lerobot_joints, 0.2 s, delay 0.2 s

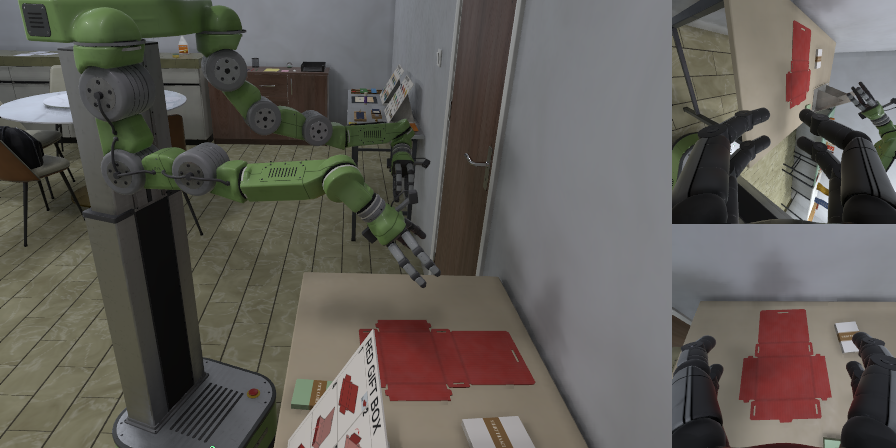R joints -6 2 80 16 31 -65 88, 730 -79 267, 66 26 -71, 37 -93 0, 126, tips 18 -82 142, 18 82 142, -18 82 141, -18 -82 142. L joints 42 36 25 29 107 -139 130, 573 385 222, 28 -78 -56, 19 -52 83, 32, tips 18 24 147, 18 -24 146, -18 -24 146, -18 24 146. Torso joints 763. Base. Camera 892 -1009 773, -33 85 -42, 93 37 1
{"right_j1.pos": -6.1, "right_j2.pos": 2.2, "right_j3.pos": 80.4, "right_j4.pos": 16.0, "right_j5.pos": 31.0, "right_j6.pos": -64.8, "right_j7.pos": 88.4, "right_grip.pos": 100, "right_thumb_x.pos": 18.4, "right_thumb_y.pos": -82.3, "right_thumb_z.pos": 141.7, "right_index_x.pos": 18.4, "right_index_y.pos": 82.2, "right_index_z.pos": 141.5, "right_middle_x.pos": -18.4, "right_middle_y.pos": 82.2, "right_middle_z.pos": 141.5, "right_ring_x.pos": -18.4, "right_ring_y.pos": -82.1, "right_ring_z.pos": 141.6, "left_j1.pos": 42.4, "left_j2.pos": 35.7, "left_j3.pos": 25.0, "left_j4.pos": 29.0, "left_j5.pos": 106.8, "left_j6.pos": -138.6, "left_j7.pos": 129.7, "left_grip.pos": 25, "left_thumb_x.pos": 18.4, "left_thumb_y.pos": 24.1, "left_thumb_z.pos": 146.5, "left_index_x.pos": 18.4, "left_index_y.pos": -23.9, "left_index_z.pos": 146.4, "left_middle_x.pos": -18.4, "left_middle_y.pos": -23.9, "left_middle_z.pos": 146.4, "left_ring_x.pos": -18.4, "left_ring_y.pos": 23.9, "left_ring_z.pos": 146.4, "t1.pos": 763.5, "forward.pos": 0.0, "left.pos": 0.0, "turn_left.pos": 0.0}

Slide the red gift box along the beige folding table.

{"right_j1.pos": -6.1, "right_j2.pos": 2.2, "right_j3.pos": 80.4, "right_j4.pos": 16.1, "right_j5.pos": 31.0, "right_j6.pos": -64.8, "right_j7.pos": 88.4, "right_grip.pos": 96, "right_thumb_x.pos": 18.4, "right_thumb_y.pos": -69.9, "right_thumb_z.pos": 146.4, "right_index_x.pos": 18.4, "right_index_y.pos": 65.3, "right_index_z.pos": 146.5, "right_middle_x.pos": -18.4, "right_middle_y.pos": 65.3, "right_middle_z.pos": 146.5, "right_ring_x.pos": -18.4, "right_ring_y.pos": -65.2, "right_ring_z.pos": 146.5, "left_j1.pos": 42.4, "left_j2.pos": 35.7, "left_j3.pos": 25.0, "left_j4.pos": 29.0, "left_j5.pos": 106.8, "left_j6.pos": -138.6, "left_j7.pos": 129.7, "left_grip.pos": 26, "left_thumb_x.pos": 18.4, "left_thumb_y.pos": 23.7, "left_thumb_z.pos": 145.8, "left_index_x.pos": 18.4, "left_index_y.pos": -24.5, "left_index_z.pos": 146.7, "left_middle_x.pos": -18.4, "left_middle_y.pos": -24.5, "left_middle_z.pos": 146.7, "left_ring_x.pos": -18.4, "left_ring_y.pos": 23.5, "left_ring_z.pos": 146.7, "t1.pos": 763.5, "forward.pos": 0.0, "left.pos": 0.0, "turn_left.pos": 0.0}
